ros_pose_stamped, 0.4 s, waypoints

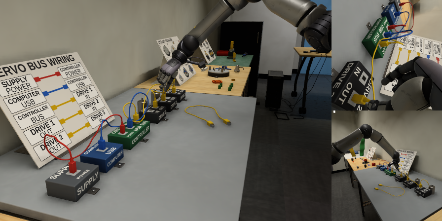R 534 -429 950, 28 -26 -92, 71 70 2, 18, tips 13 18 105, 13 61 105, 5 37 62, -8 34 56. Base. Camera 735 637 1209, -18 -93 -31, -98 19 0
pose: {position: {x: 0.5344, y: -0.4290, z: 0.9500}, orientation: {x: 0.380, y: 0.904, z: -0.069, w: 0.185}}
gripper: {position: 0.0181}
thumb: {thumb_x: 0.0127, thumb_y: 0.0182, thumb_z: 0.1046}
index: {index_x: 0.0132, index_y: 0.0608, index_z: 0.1053}
middle: {middle_x: 0.0051, middle_y: 0.0369, middle_z: 0.0622}
ring: {ring_x: -0.0083, ring_y: 0.0335, ring_z: 0.0560}
base: {forward: 0.0000, left: 0.0000, turn_left: 0.000}

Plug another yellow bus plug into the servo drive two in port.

pose: {position: {x: 0.4740, y: -0.4101, z: 0.9594}, orientation: {x: 0.507, y: 0.861, z: 0.023, w: -0.027}}
gripper: {position: 0.0223}
thumb: {thumb_x: 0.0127, thumb_y: 0.0153, thumb_z: 0.1046}
index: {index_x: 0.0127, index_y: 0.0630, index_z: 0.1054}
middle: {middle_x: 0.0048, middle_y: 0.0370, middle_z: 0.0608}
ring: {ring_x: -0.0083, ring_y: 0.0338, ring_z: 0.0561}
base: {forward: 0.0001, left: 0.0000, turn_left: 0.000}
